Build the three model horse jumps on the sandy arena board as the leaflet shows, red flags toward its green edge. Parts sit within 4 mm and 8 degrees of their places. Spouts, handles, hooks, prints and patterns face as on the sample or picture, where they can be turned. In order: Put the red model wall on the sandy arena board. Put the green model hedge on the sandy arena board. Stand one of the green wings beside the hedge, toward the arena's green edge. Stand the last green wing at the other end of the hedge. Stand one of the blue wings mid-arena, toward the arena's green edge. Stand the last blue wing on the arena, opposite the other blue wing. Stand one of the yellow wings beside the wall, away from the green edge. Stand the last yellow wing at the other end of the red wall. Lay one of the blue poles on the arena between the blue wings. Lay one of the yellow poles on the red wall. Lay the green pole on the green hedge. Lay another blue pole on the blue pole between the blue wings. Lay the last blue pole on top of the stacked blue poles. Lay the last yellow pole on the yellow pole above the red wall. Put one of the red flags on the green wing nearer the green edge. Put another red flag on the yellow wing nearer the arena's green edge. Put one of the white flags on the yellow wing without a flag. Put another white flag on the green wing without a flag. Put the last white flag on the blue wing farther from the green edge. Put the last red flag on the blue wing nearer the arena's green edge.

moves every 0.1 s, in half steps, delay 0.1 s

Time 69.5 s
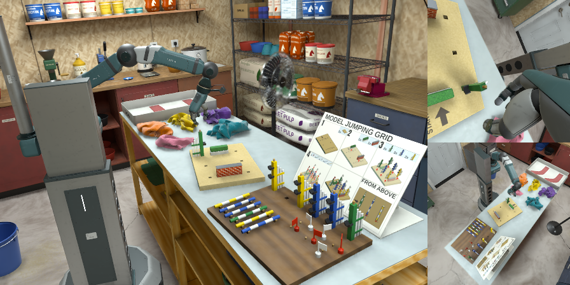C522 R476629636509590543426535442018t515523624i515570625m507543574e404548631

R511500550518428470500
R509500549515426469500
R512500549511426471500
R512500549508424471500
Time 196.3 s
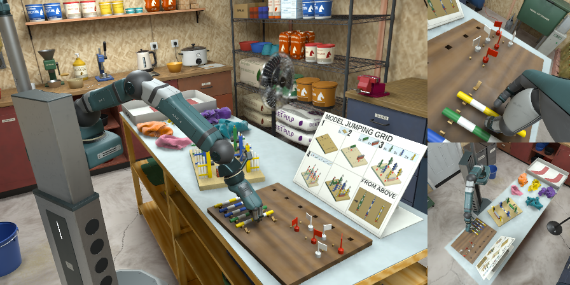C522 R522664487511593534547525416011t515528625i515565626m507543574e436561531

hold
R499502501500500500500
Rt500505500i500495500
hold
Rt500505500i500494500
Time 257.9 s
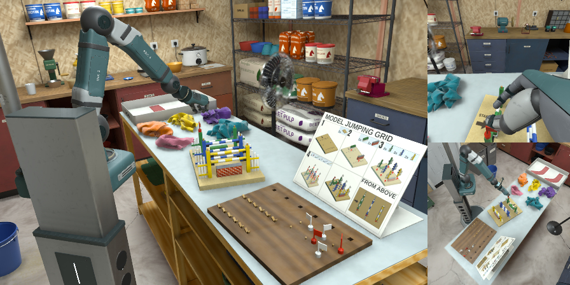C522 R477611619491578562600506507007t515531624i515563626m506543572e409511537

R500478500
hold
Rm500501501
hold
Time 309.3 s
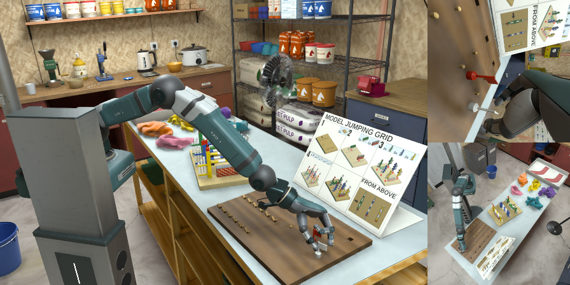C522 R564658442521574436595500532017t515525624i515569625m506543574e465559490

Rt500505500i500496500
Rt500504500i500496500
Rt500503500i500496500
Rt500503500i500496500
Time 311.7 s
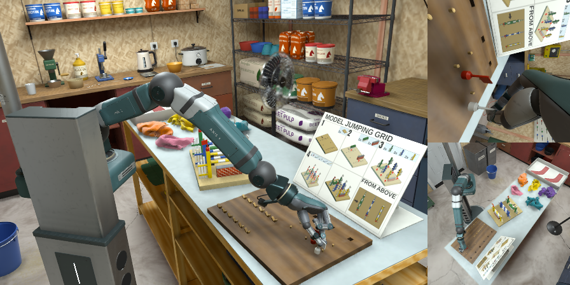C522 R564654442522574436595500532000t515538625i517550625m507543566e463556490

R497398511
R497382514500498500500
R495374515
R492376518500498500500
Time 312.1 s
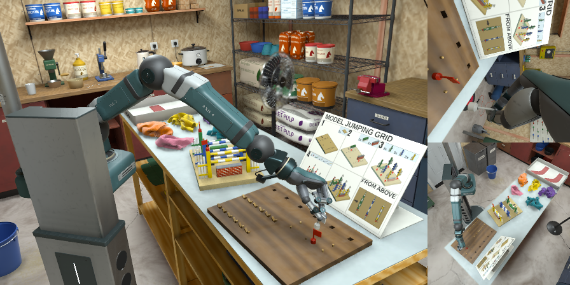C522 R563637444522574437595499532000t515538625i517550625m507544563e457544494

R490386536500496500500
R483402562500492500500
R475436591500488500500
R470470609500486500500
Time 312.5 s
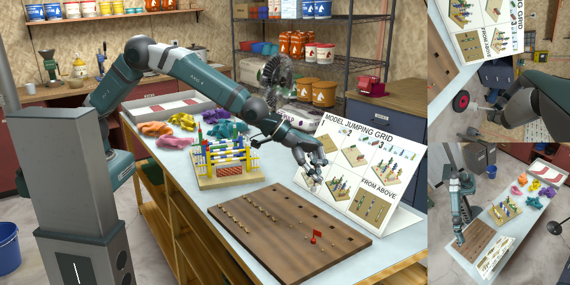C522 R562612450524574437594499535000t515538625i517550625m507544563e447531500

R470492620500484500500
R470500623500482500500
R467502626501482499500
R467502626503480500500t502511497m500501499
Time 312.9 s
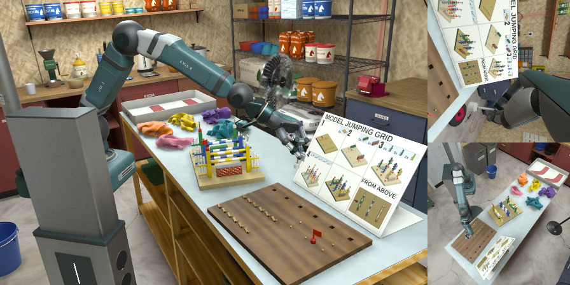C522 R555606473532574440589499545000t515538625i517550625m507544563e438522509

R467500626501480501500
R468502625500478500500
R468502625501478499500
R468502628503478500500
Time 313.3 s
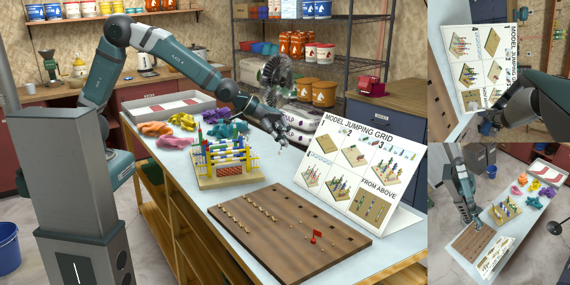C522 R548605502542574447580498559000t515538625i517550625m507545562e431517517

R468500628503478500500
R468500628501476499500
R468500628501476499500
R466500629501476499500
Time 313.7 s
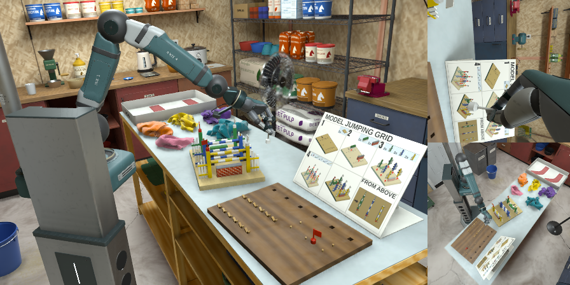C522 R541606528550574455570497572000t515538625i517550625m507545562e425514523

R467502626501476501500
R467502626501474501500
R466500629501474499500
R466500629501474499500
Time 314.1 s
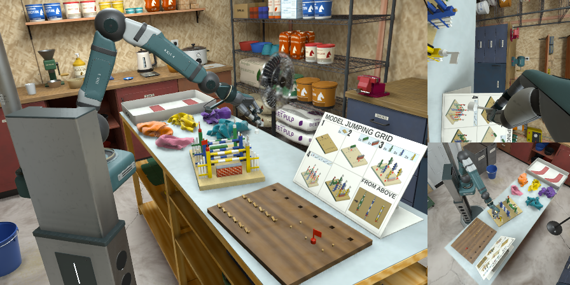C522 R535606551557574463558496582000t515538625i517550625m507545562e422513528

R466500629503476500500
R468500628503476500500
R466504629503476500500
R467514623501476499500
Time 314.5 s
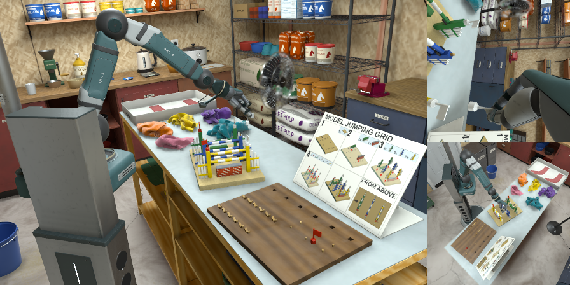C522 R528606577563574475542495590000t515538625i517550625m507545562e421514534

R472542602501482499500
R480568576503486500500
R490574545
R495562521
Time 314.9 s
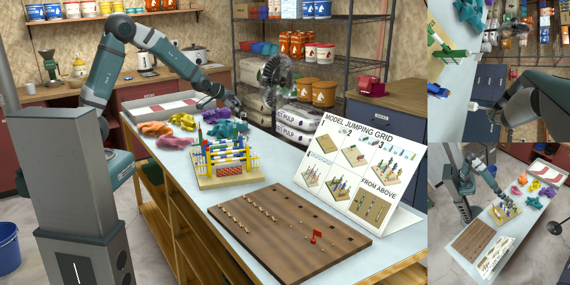C522 R523611599566574485529494596000t515538625i517550625m507545562e426518543

R494536508500498500500
hold
R499500501
hold
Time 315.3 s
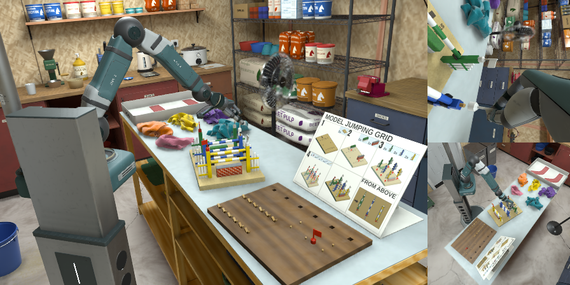C522 R521622604566574487526494596000t515538625i517550625m507545562e430521546

hold
hold
R501508499502500496500
R501516499502500493500
R501518499
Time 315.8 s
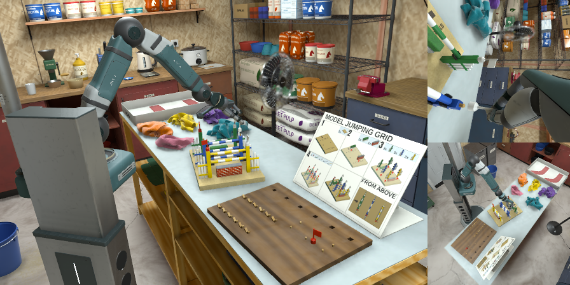C522 R522622604567573487526493596000t515538625i517550625m507545562e430521546

R500516500
R499514499500500500500
R500514500
hold
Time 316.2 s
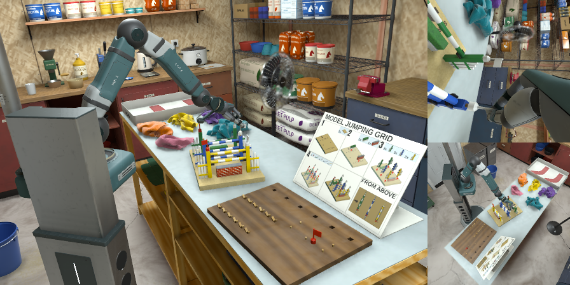C522 R522626604568572488526492596000t515538625i517550625m507545562e432522548

R500502500
hold
hold
Rt501509497i500497499
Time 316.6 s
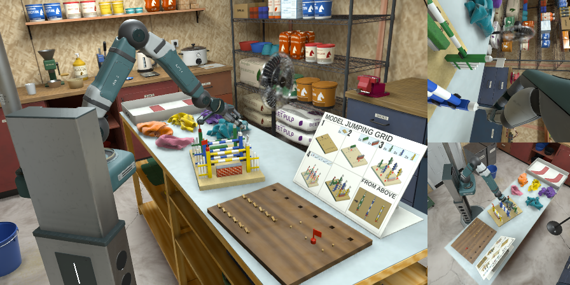C522 R522627603568572487526493596000t515538625i517550625m507545562e433523548

Rt500503499i500499500
Rt500499500i500501500
Rt500496500i500503501
Rt500495500i499504501
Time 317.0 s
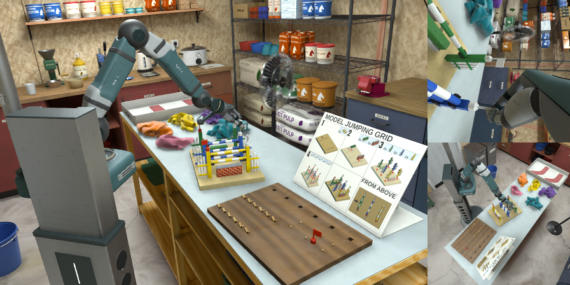C522 R522627603568572487526493596000t515537625i517551625m507545562e433523548

Rt500489499i498515500m500499505
Rt500493499i498515500m500498507
Rt500498500i499511500m500499508
Rt500502500i500502500
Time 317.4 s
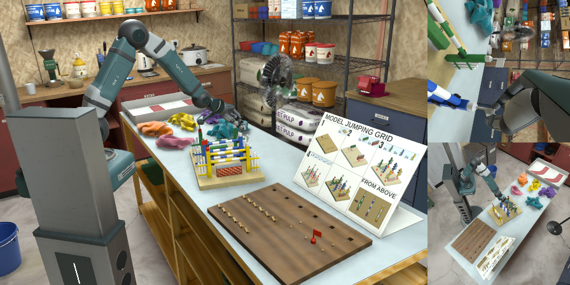C522 R522627603568572487526493596009t515529624i515561626m507544566e433523548

Rt500503500m499501503
R500498500t500498500i500501499m500500502
R500484500503502503500m500500502
R500470500508506506500m500500502
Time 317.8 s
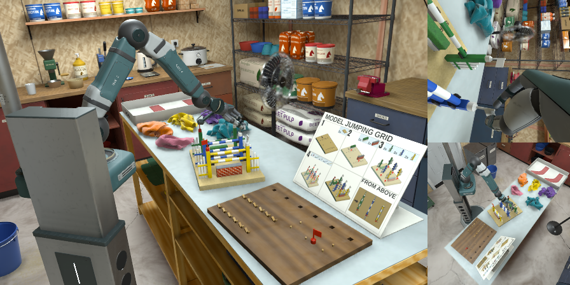C522 R522627603568572487526493596008t515530624i515564626m506544571e433523548

R500474497518516516500
R500486497527526527500m500500501
R501496499537536534500
R501500499541540536500
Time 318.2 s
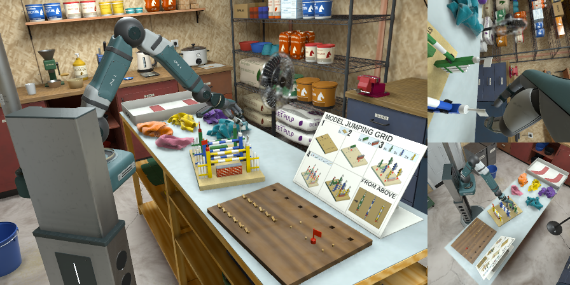C522 R521623603558580489538485591013t515527625i515566625m506544574e430521546

R502502496540540534500
R500506494535538533500
R500512497527530524500
R501518499518520516500
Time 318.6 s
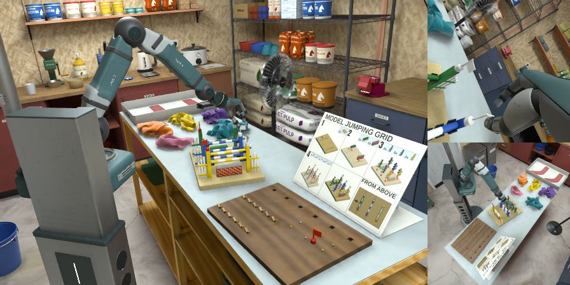C522 R521624603535594501566475570013t515527625i515566625m507544574e431521545

R501530499510510507500
R500536497503504503500
R500526489500502500500
R504508480500504500500
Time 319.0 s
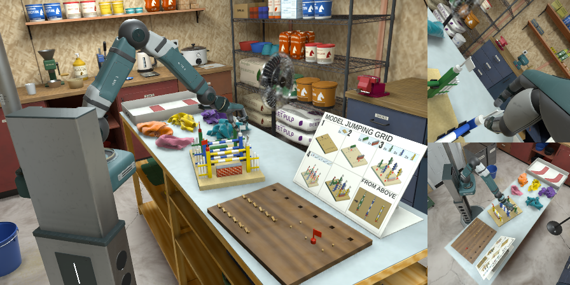C522 R520629603527596506575475561013t515527625i515566625m507544574e434523546

R500500476
R497500479500502500500
R500500492
R506500500
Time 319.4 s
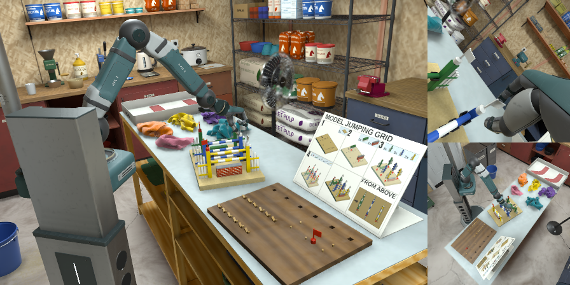C522 R520631599528596505576475560013t515527625i515566625m507544574e434523545

R502500496500500500500
R492500486500502500500
R485498484
R485500487
